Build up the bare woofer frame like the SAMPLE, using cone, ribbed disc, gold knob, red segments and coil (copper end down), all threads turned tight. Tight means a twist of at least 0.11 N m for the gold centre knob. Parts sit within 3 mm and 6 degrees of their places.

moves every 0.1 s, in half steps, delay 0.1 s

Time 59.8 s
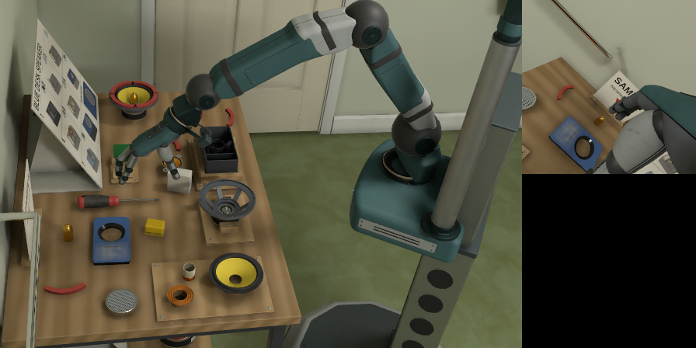C540 R465763563500600500402500479096t515488623i521606624m504606625e572673589

R501498498
hold
hold
hold
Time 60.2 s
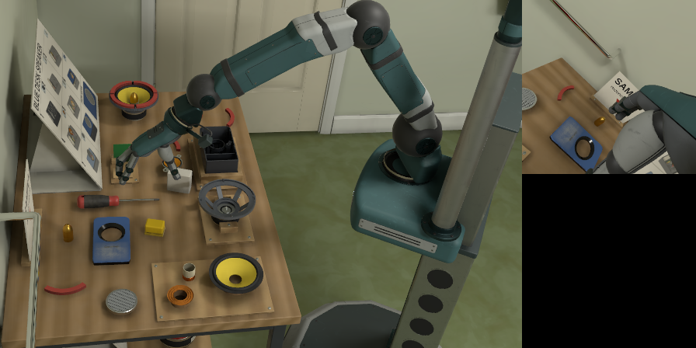C540 R466763562500600500402500479096t515488623i521606624m504606625e572673589

hold
Ri501500500
Ri502500500m501500500
Rm502500500
Rm502500500
Ri501500500
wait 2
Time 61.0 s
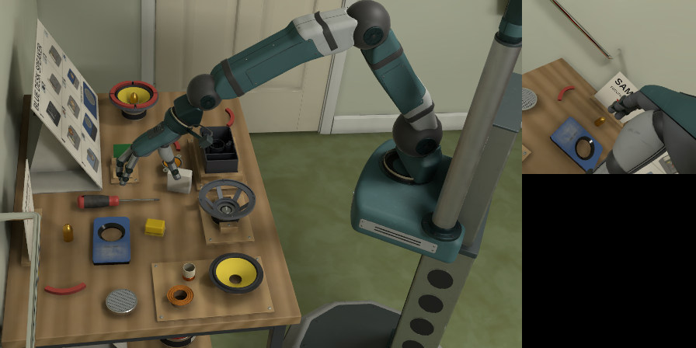C540 R466763562500600500402500479096t515488623i524605624m506606625e572673589

hold
R524506518500502500500t500511501i500485501m500488500
R548512537500504500500
R571516555500508500500t500514501i500487500m500488500
R584520565500510500500t500512500i500490500m500488500
